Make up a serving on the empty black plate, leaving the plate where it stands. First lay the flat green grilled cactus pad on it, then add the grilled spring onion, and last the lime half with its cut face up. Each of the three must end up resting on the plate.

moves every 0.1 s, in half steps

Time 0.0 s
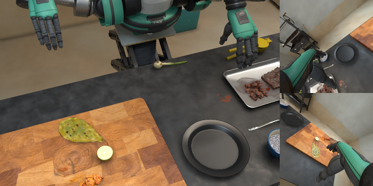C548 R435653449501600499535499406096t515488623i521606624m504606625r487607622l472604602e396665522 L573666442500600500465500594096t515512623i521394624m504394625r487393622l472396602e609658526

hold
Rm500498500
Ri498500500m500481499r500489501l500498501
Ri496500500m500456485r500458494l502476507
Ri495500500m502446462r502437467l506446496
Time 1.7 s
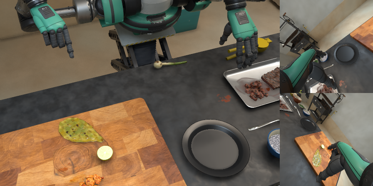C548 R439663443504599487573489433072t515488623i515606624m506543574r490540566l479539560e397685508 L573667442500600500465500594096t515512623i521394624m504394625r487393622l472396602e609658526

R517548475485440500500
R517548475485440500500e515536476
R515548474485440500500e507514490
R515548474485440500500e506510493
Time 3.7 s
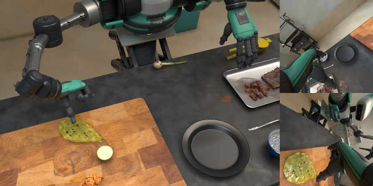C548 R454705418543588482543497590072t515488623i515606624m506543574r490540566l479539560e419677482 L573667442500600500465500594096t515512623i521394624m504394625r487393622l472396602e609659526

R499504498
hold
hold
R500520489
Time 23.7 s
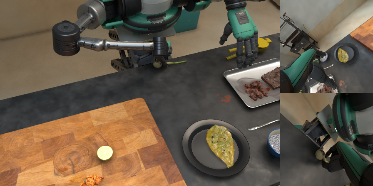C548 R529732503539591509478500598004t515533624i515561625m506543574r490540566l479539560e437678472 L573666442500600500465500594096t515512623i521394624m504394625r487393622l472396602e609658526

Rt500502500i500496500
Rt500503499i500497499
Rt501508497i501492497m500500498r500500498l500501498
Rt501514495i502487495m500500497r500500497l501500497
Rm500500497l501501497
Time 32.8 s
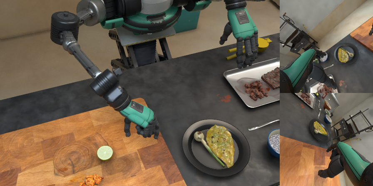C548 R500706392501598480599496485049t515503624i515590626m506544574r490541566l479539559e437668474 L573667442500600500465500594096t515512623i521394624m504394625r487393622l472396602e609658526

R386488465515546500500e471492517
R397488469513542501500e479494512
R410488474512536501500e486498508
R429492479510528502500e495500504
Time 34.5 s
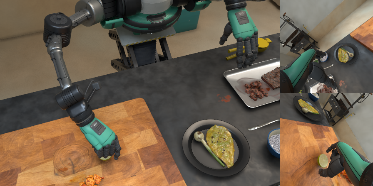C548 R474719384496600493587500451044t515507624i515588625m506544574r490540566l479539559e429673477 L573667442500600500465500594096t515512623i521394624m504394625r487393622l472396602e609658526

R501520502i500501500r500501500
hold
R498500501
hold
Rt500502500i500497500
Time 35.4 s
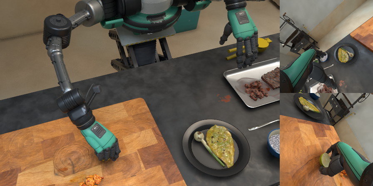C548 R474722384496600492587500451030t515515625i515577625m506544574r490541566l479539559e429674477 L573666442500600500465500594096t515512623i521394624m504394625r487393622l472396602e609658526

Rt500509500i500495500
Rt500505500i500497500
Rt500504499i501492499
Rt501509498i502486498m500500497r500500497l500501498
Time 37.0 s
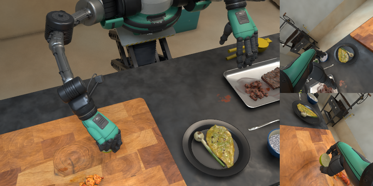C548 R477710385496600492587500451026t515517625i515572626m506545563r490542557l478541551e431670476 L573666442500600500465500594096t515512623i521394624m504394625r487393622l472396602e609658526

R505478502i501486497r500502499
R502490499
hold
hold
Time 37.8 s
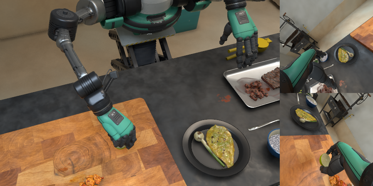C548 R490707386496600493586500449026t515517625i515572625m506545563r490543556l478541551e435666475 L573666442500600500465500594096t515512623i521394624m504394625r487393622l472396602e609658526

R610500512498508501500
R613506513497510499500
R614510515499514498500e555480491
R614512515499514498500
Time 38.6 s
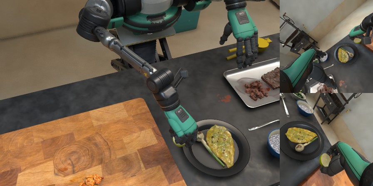C548 R537712392494600494575501434026t515517625i515571625m506545563r490543556l478541551e462661471 L573666442500600500465500594096t515512623i521394624m504394625r487393622l472396602e609658526

R590532511497512499500
R574548509498508501500e559532496
R553554505
R534556503499502498500
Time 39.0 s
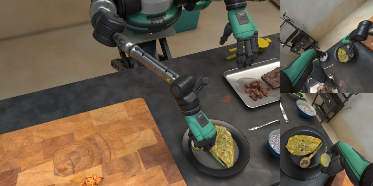C548 R550720393493600494572501430026t515517625i515571625m506545563r490543556l478541551e475666471 L573667442500600500465500594096t515512623i521394624m504394625r487393622l472396602e609658526

R518544501
R510534502
R505516502
hold
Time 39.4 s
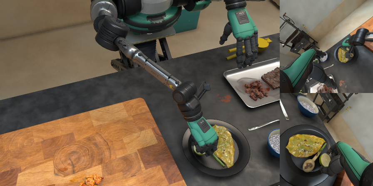C548 R553728393494600494571500430026t515517625i515571625m506545563r490543556l478541551e477670470 L573666442500600500465500594096t515512623i521394624m504394625r487393622l472396602e609658526

R500500500
hold
hold
R500502500
R500508500
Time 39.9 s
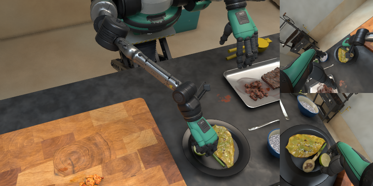C548 R553728393494600493571499430026t515517625i515571625m506545563r490543556l478541551e477670470 L573666442500600500465500594096t515512623i521394624m504394625r487393622l472396602e609658526

R498512501
R499512503
R499510503
R500498500
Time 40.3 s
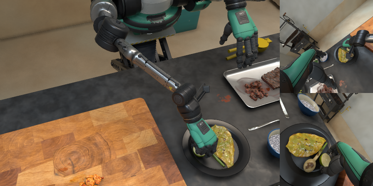C548 R553730393494600493571499430026t515517624i515572625m506545563r490543556l478541551e477671470 L573666442500600500465500594096t515512623i521394624m504394625r487393622l472396602e609658526

R500498500
hold
hold
hold
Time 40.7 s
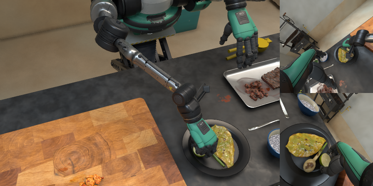C548 R553730393494600493571499430026t515517624i515571625m506545563r490543556l478541551e477671470 L573667442500600500465500594096t515512623i521394624m504394625r487393622l472396602e609658526

hold
hold
Rt501510498i502491498m500500502r500499501l500500501
Rt501501500i501502500m500499506r500500504l501499503
Rt500494500i500511500m500498508r500499506l501498507
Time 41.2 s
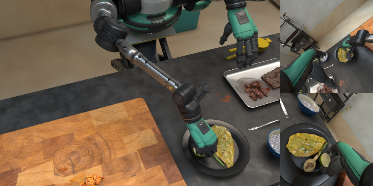C548 R553730393494600493571500430028t515516624i515573626m506544566r490542557l478541552e477671470 L573666442500600500465500594096t515512623i521394624m504394625r487393622l472396602e609658526

Rt500493500i500511500m500500506r500498508l500498505
Rt500493500i500509500m500500506
Rt500497500l500500502
Ri500501500
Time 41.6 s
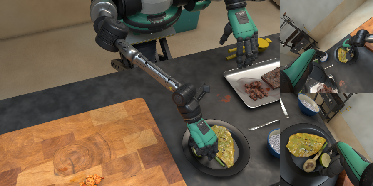C548 R553730393494600493571500430040t515509624i515585626m506543575r490540565l478539558e477671470 L573666442500600500465500594096t515512623i521394624m504394625r487393622l472396602e609658526

Rr500500501l501500502
hold
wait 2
R496472506
R492444512
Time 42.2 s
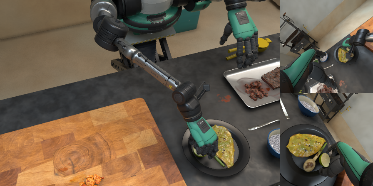C548 R553726394494600493571499430040t515509624i515585626m506543575r490540566l479539559e476670470 L573667442500600500465500594096t515512623i521394624m504394625r487393622l472396602e609658526

R486420522
R480418533t500497500i500503500
R473422547t500491500i500509500e449438518
R465432559t500486500i500514500e442434523
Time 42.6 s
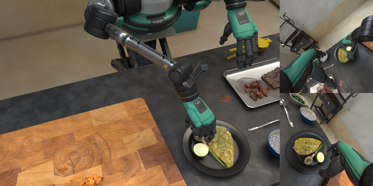C548 R548711401494600493571499430049t515503625i515592626m506543575r490540566l479539559e468660472 L573667442500600500465500594096t515512623i521394624m504394625r487393622l472396602e609658526

R458444569
R455452572
R457464567e430478520
R464468557e442488517
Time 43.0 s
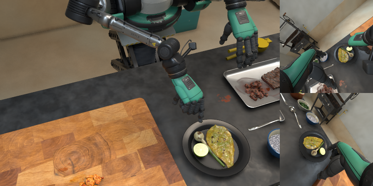C548 R541702414495600492571498430062t515495624i515599626m506543575r490540566l479539559e453650478 L573666442500600500465500594096t515512623i521394624m504394625r487393622l472396602e609658526

R474476544e458492514
R481480532503500501500e469498509
R488490518e483504501
hold
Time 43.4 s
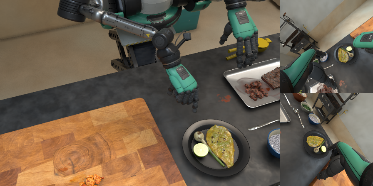C548 R536698421494600493571499430062t515495624i515599626m506543575r490540566l479539559e446649480 L573666442500600500465500594096t515512623i521394624m504394625r487393622l472396602e609658526

hold
hold
hold
hold
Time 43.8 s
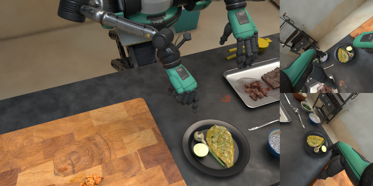C548 R536698421494600494571500430062t515495624i515599626m506543575r490540566l479539559e446649480 L573667442500600500465500594096t515512623i521394624m504394625r487393622l472396602e609658526

hold
hold
hold
hold
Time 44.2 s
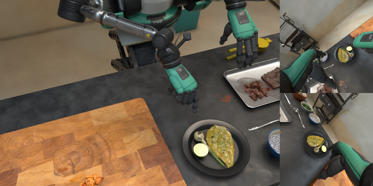C548 R536698421494600494571500430062t515495624i515599626m506543575r490540566l479539559e446649480 L573666442500600500465500594096t515512623i521394624m504394625r487393622l472396602e609658526

hold
hold
hold
hold
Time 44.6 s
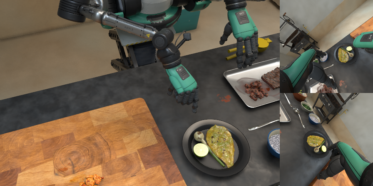C548 R536698421494600494571500430062t515495624i515599626m506543575r490540566l479539559e446649480 L573666442500600500465500594096t515512623i521394624m504394625r487393622l472396602e609658526

done
